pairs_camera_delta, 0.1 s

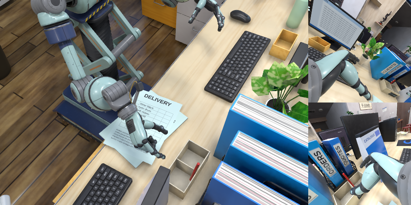R 28 130 919, 77 44 46, -10 80 -60, 49, tips 16 3 125, 15 90 125, 6 44 74, -10 40 66. L 203 -312 1148, -21 96 -18, -98 -20 7, 96, tips 15 12 123, 21 -106 124, 4 -106 125, -13 -107 122. Camera 1766, -2 -57 -82

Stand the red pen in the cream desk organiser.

R: position x=-7 y=-8 z=-2 rotation rx=+0.1 ry=-0.2 rz=-0.1 grip=+1 thumb thumb_x=-1 thumb_y=+0 thumb_z=+0 index index_x=+0 index_y=-1 index_z=+0 middle middle_x=+0 middle_y=+0 middle_z=+0 ring ring_x=+0 ring_y=+0 ring_z=+0 | L: position x=+0 y=+0 z=+0 rotation rx=+0.0 ry=+0.0 rz=-0.1
